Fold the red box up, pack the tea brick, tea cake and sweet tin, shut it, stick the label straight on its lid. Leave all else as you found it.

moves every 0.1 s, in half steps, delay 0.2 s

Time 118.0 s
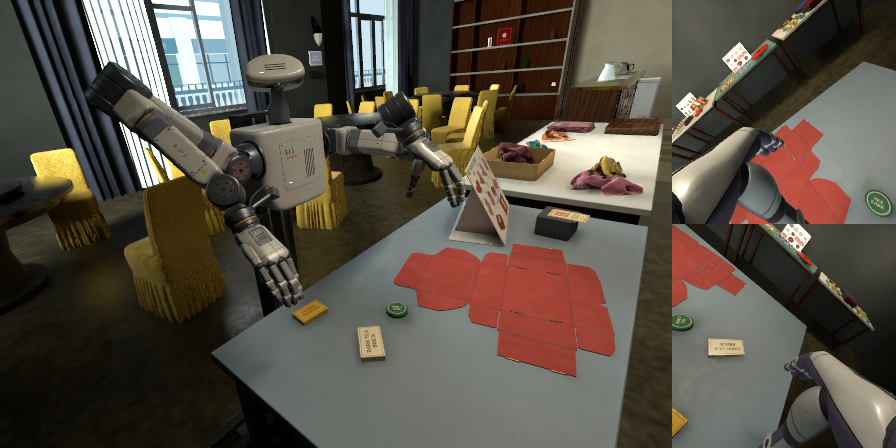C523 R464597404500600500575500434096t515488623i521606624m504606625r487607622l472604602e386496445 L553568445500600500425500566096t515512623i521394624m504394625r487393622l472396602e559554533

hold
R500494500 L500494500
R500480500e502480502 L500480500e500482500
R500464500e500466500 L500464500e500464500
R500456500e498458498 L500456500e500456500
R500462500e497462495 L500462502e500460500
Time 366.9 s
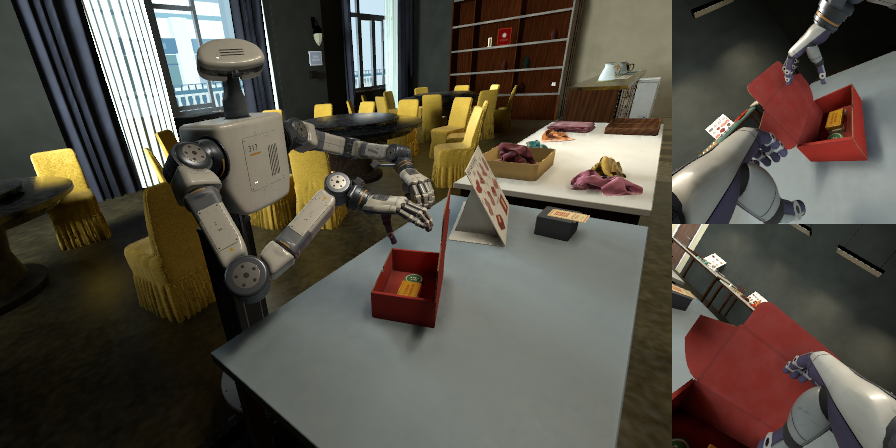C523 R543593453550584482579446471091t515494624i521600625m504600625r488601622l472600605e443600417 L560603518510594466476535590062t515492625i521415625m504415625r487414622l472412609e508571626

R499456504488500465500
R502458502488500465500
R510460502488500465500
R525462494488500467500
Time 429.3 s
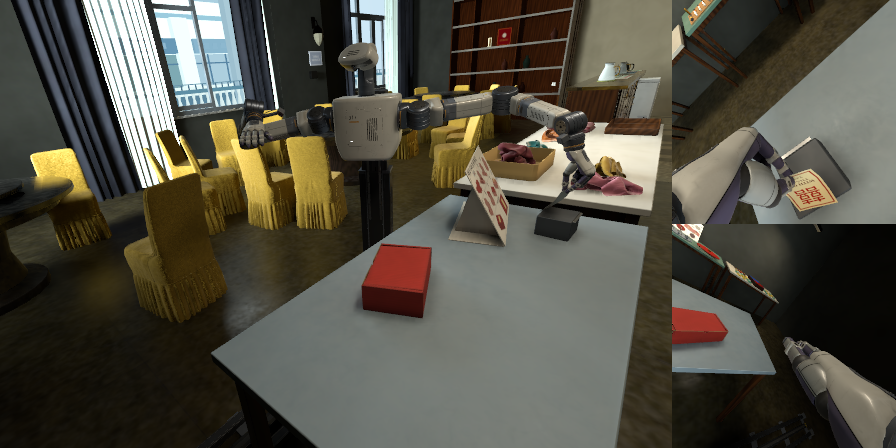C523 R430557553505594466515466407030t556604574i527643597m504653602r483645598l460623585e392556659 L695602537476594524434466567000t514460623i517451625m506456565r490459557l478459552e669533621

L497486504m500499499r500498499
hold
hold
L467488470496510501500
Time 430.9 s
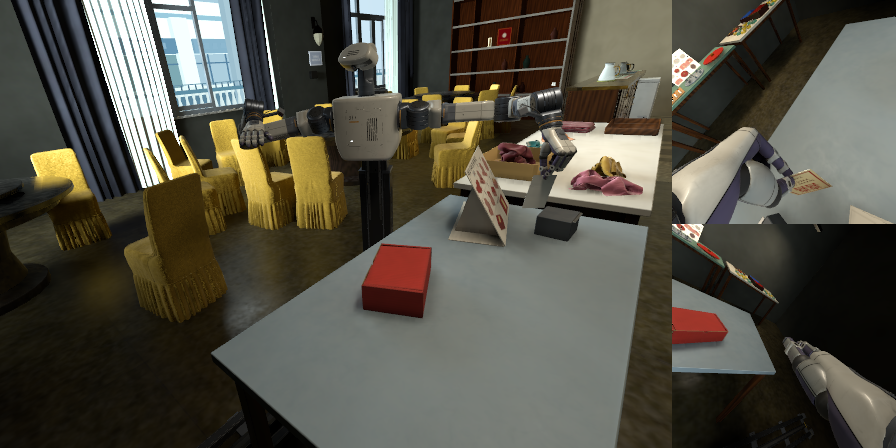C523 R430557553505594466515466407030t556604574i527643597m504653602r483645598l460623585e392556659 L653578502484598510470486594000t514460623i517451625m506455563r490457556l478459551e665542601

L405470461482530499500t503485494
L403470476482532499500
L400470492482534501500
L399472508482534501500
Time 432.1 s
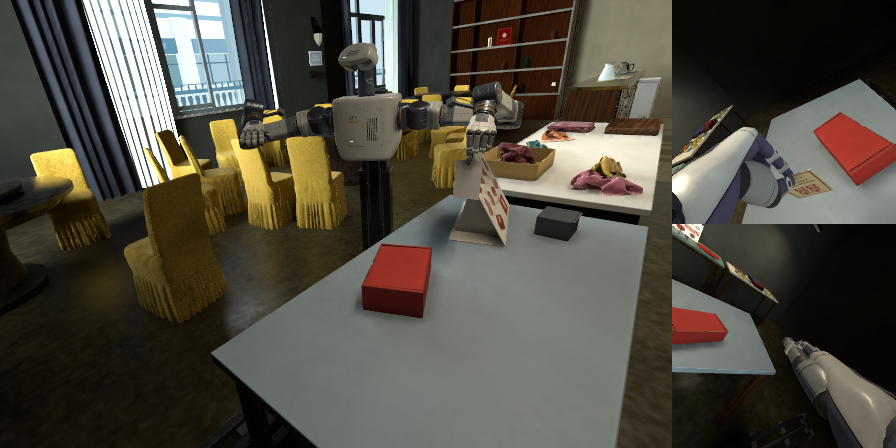C523 R430557553505594466515466407030t556604574i527643597m504653602r483645598l460623585e392556659 L592561501483597482539523589000t515460623i517451625m506455563r490457556l478459551e661545591

L414482551484530499500
L446488531490518500500
L479496513
hold
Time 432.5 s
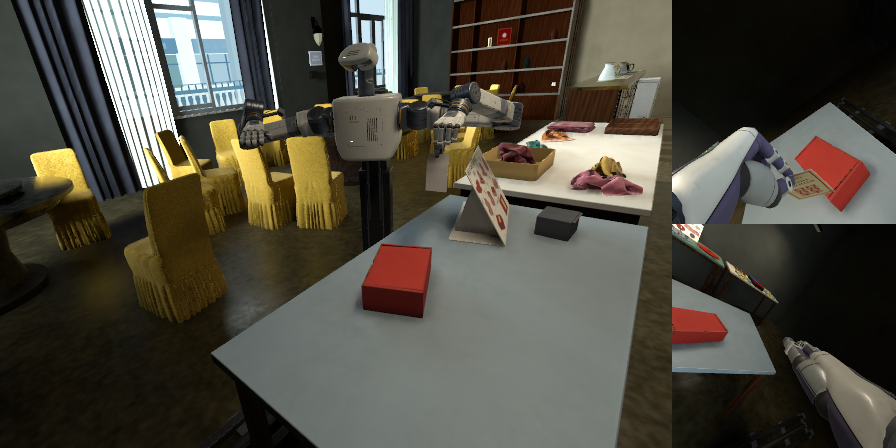C523 R430557553505594466515466407030t556604574i527643597m504653602r483645598l460623585e392556659 L572557512479594475559533574000t515460623i517451625m506455563r490457556l478459551e660546589

hold
hold
hold
B501500501
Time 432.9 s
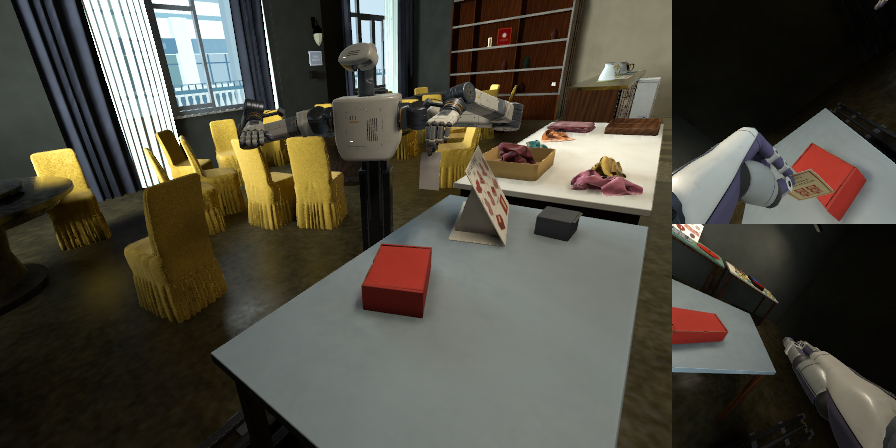C523 R430557553505594466515466407030t556604574i527643597m504653602r483645598l460623585e392556659 L570557514478594474561534571000t515460623i517451625m506455563r490457556l478459551e660546589

B504498505
B507496510
B511495515
B515493520
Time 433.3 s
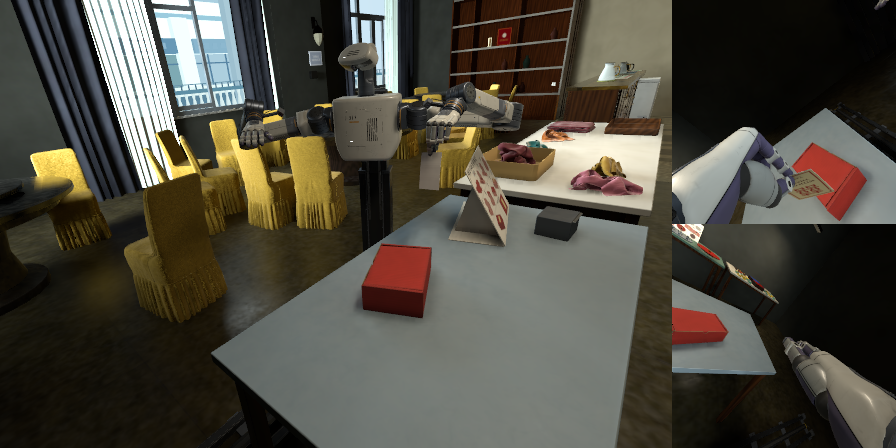C523 R431557552505594466516466407030t556604574i527643597m504653602r483645598l460623585e392556658 L570557514478594474561534572000t515460623i517451625m506455563r490457556l478459551e660546589

Lt504485494i503516492 B519490526
B523487531
B527485535
B530482539
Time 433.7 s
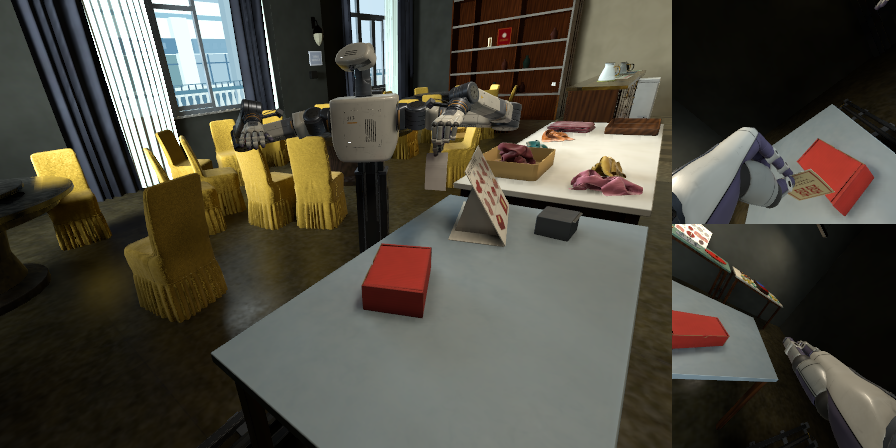C523 R433557541507594467521466408030t556604574i527643597m504653602r483645598l460623585e388556644 L575557511480594472556534575000t515460623i517451625m506455563r490457556l478459551e659546591

B533479543
B537476548
B539471552
B541467555
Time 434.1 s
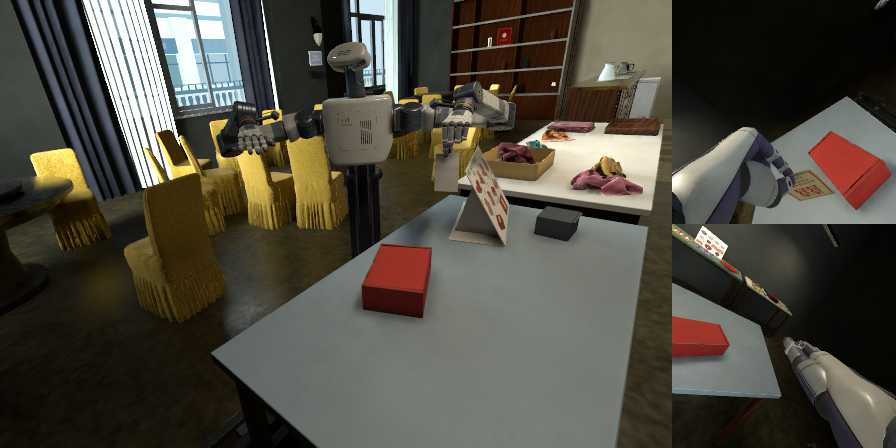C523 R437557519511594468532466411030t556604574i527643597m504653602r483645598l460623585e380556616 L581557506483594470547534581000t515460623i517451625m506455563r490457556l478459551e656546595

B543463558
B544459561
B545454564
B545450565
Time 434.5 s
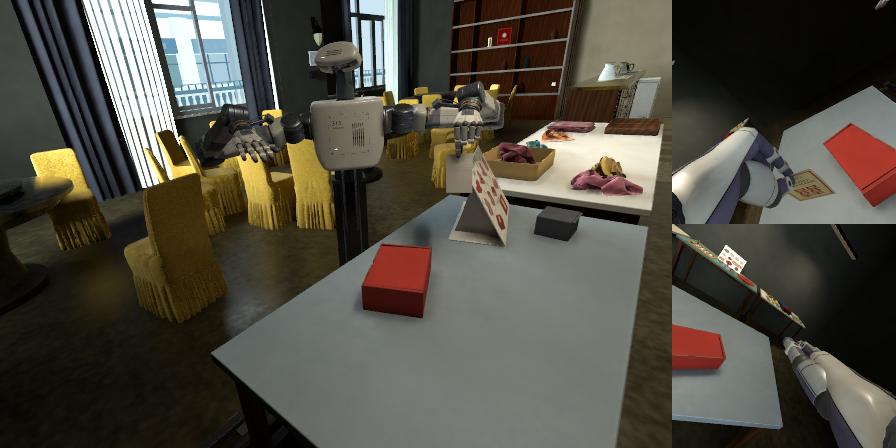C523 R443557490516594470546466418030t556604574i527643597m504653602r483645598l460623585e372556577 L588557501488594468533534588000t515460623i517451625m506455563r490457556l478459551e647546602

B544446567
B542442568
B540438570
B537436571
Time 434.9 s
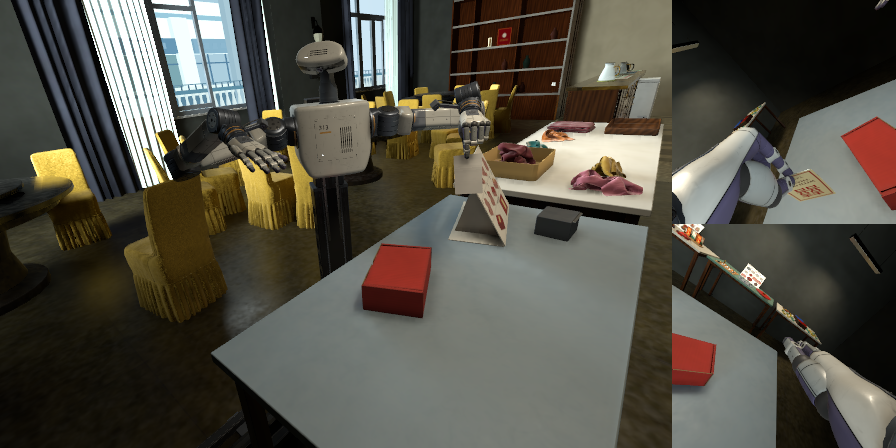C523 R453557458522594474561466428030t556604574i527643597m504653602r483645598l460623585e365556529 L592557497495594466515534593000t515460623i517451625m506455563r490457556l478459551e630546608

B534434571
B530432570
B526431569
B522432568
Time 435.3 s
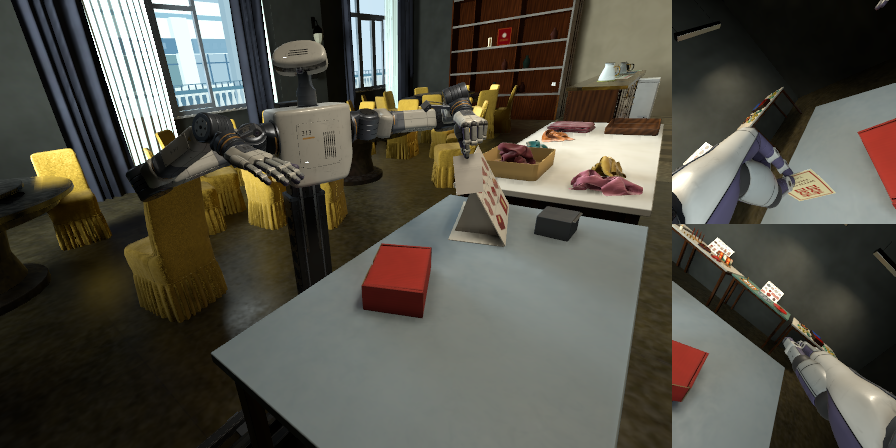C523 R463557430527594479575466443030t556604574i527643597m504653602r483645598l460623585e363556481 L591557498502594466495534594000t515460623i517451625m506455563r490457556l478459551e605546614

B518433567
B514435565
B510437564
B506440561
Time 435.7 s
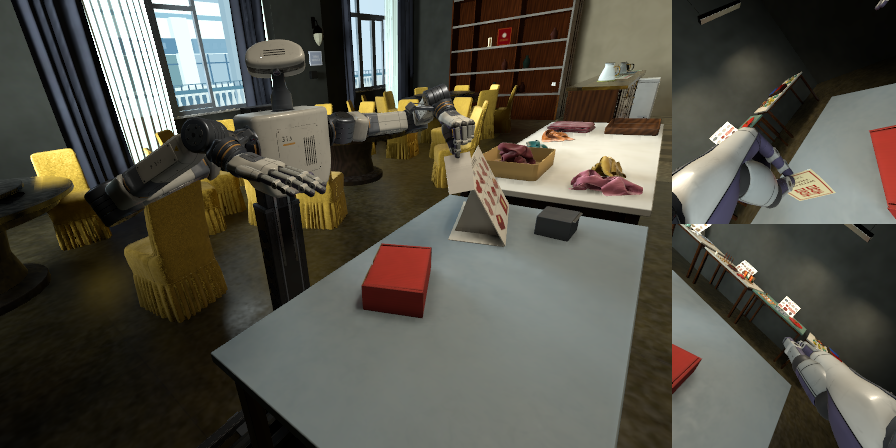C523 R473557409531594485585466459030t556604574i527643597m504653602r483645598l460623585e365556439 L585557502509594467476534591000t515460623i517451625m506455563r490457556l478459551e575546619

B504444558
B501448554
B498452551
B497457547
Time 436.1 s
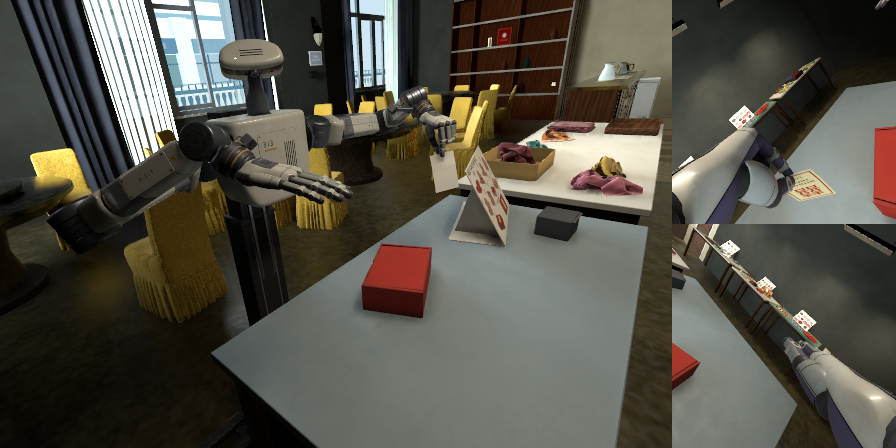C523 R482557399533594490590466474030t556604574i527643597m504653602r483645598l460623585e371556406 L577557508514594469461534586000t515460623i517451625m506455563r490457556l478459551e544546622

B496462543
Lt505486495 B495466539
B495471534
B495476529
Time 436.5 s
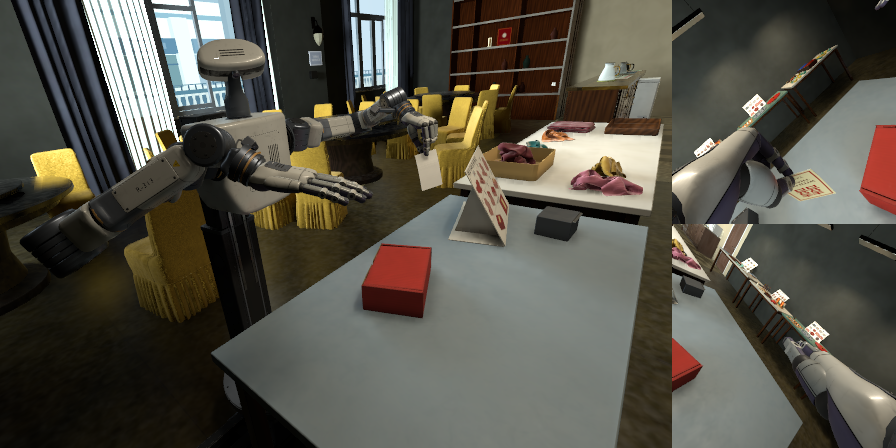C523 R490557393534594496593466489030t556604574i527643597m504653602r483645598l460623585e378556385 L565557516519594472448534578000t515460623i517451625m506455563r490457556l478459551e518546624

B495480525
B496484520
B497488514
B498493509
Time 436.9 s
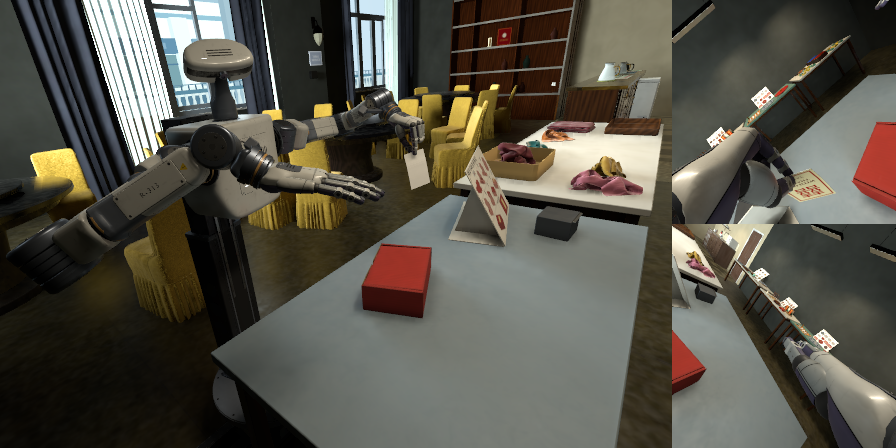C523 R494557392534594499594466498030t556604574i527643597m504653602r483645598l460623585e383556374 L558557522522594474441534573000t516460624i517451625m506455563r490457556l478459551e501546624

hold
hold
hold
hold
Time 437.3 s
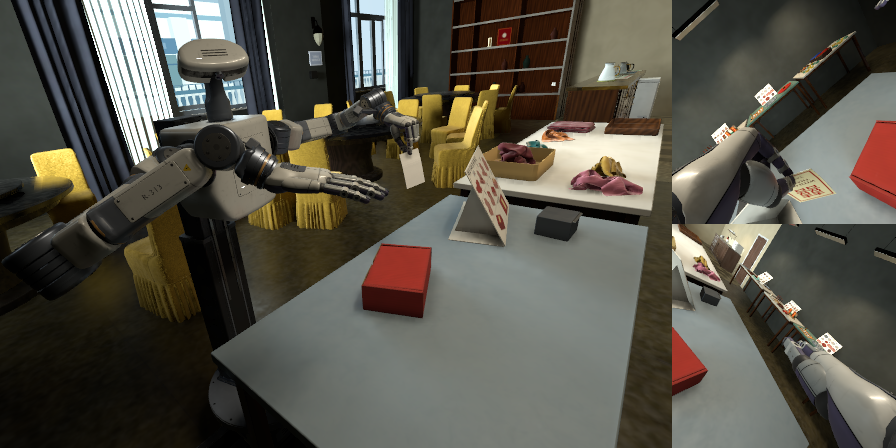C523 R495557392534594500594466501030t556604574i527643597m504653602r483645598l460623585e385556370 L555557524523594474439534571000t516460624i517451625m506455563r490457556l478459551e495546624

hold
R503518509497486506500 L490514468506490509500
R508536522494472511500 L481530436511480518500
R514548525494464513500 L480538419512476523500
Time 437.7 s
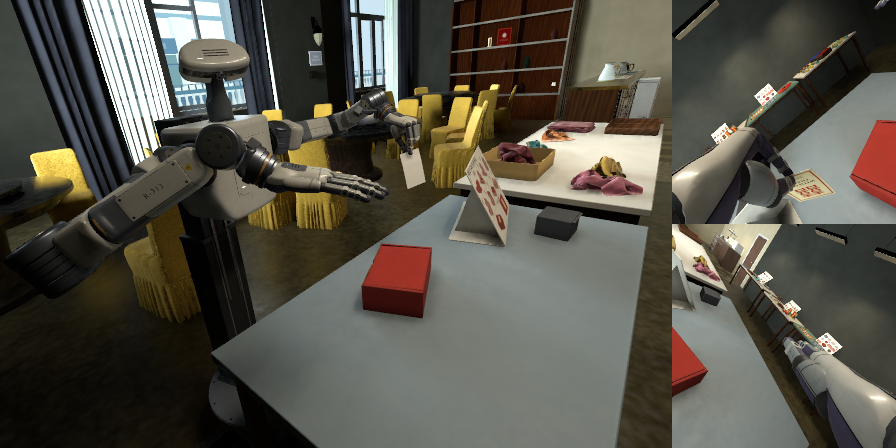C523 R496557392534594500594466501030t556604574i527643597m504653602r483645598l460623585e385556371 L555557524522594474439534571000t516460624i517451625m506455563r490457556l478459551e495546624

R512548523494464513500 L480536419514474523500
R508544524492466513500 L478534421515474521500
R505542527492466513500 L475532424513476521500
R507544528492466513500 L475534424513476521500
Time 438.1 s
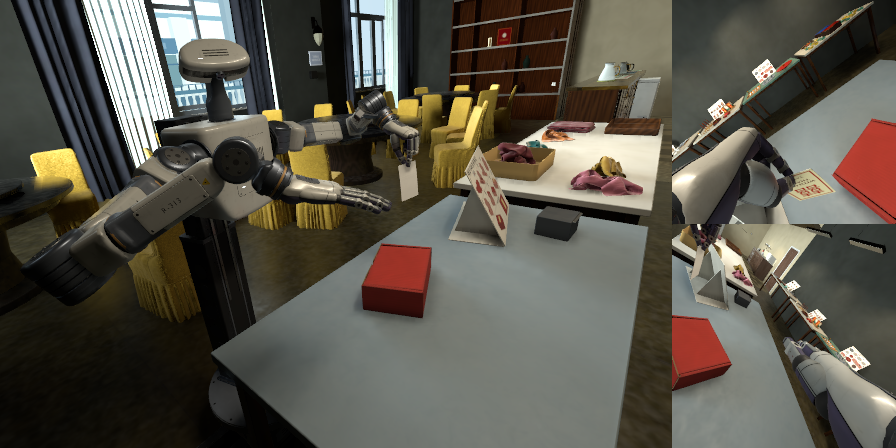C523 R497566397525597503594475524030t556604574i527643597m504653602r483645598l460623585e391560371 L551564509511598485424518562000t516460624i518451625m506455563r490457556l478459551e511551609

R511544526494466513500 L477536423515476521500e548498391
R512544524494466513500 L480536421514476523500e540498389
R510544526492466513500 L479536423512476523500e531498396
R507546528492464513500 L477538425513476521500e523502396
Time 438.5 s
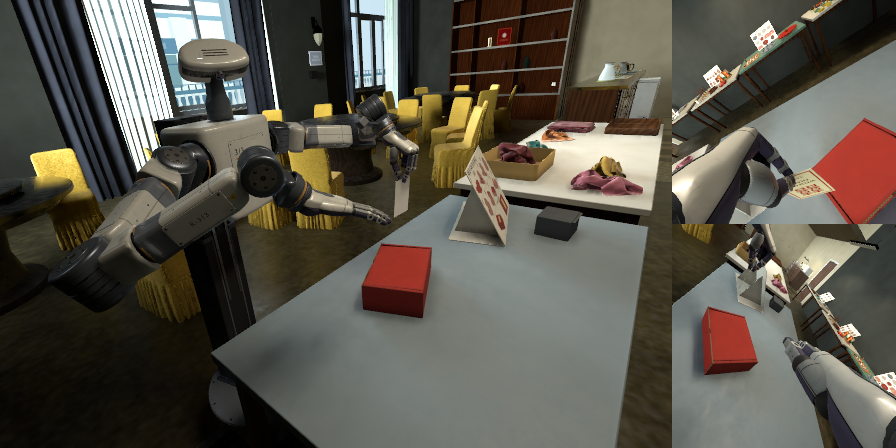C523 R498575403515599502586486549030t556604574i527643597m504653602r483645598l460623585e399565372 L545571494497600496412500548000t516460624i518451625m506455563r490457556l478459551e523552586

R509542528494464513500 L477538425513476521500e514508391
R510546526494466513500 L479544427513476521500e506512399
R510550526492466513500 L478548429513476521500e502498411
R509558528492466513500 L480550431513478521500e498490418
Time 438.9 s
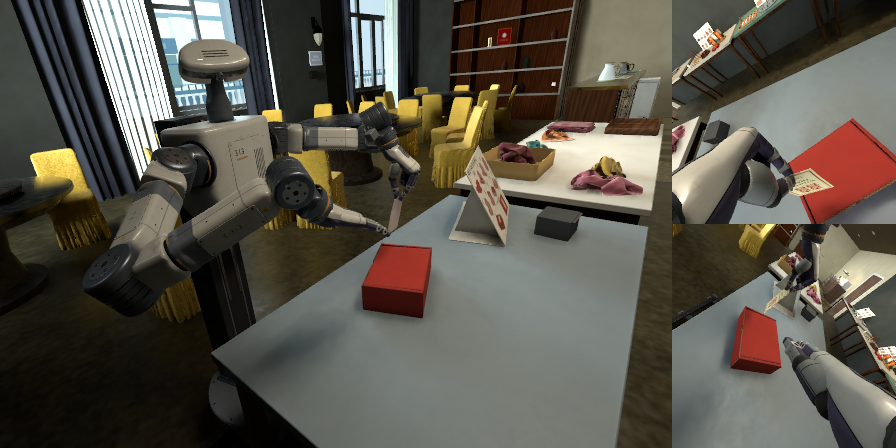C523 R500585408506600499571497570030t556604574i527643597m504653602r483645598l460623585e409569373 L540579478481598503407481531000t516460624i518451625m506455563r490457556l478459551e528553563

R508566526494468511500 L483544438511480518500
R505578517497480508500 L490528464506488511500
R503580509497490504500 L496510487
R499552504
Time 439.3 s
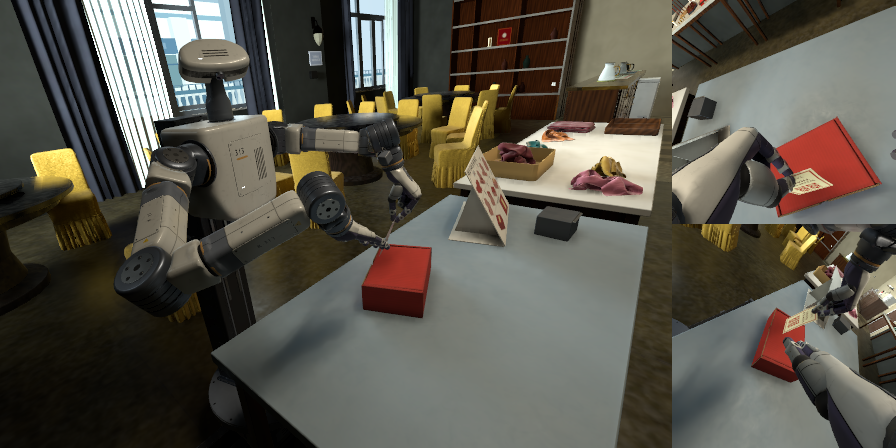C523 R502597414497600494552507585030t556604574i527643597m504653602r483645598l460623585e419573377 L535589463465594508407465513000t516460624i518451624m506455563r490457556l478459551e528553545

hold
L500500502
R500500498
R502502500 L498504500
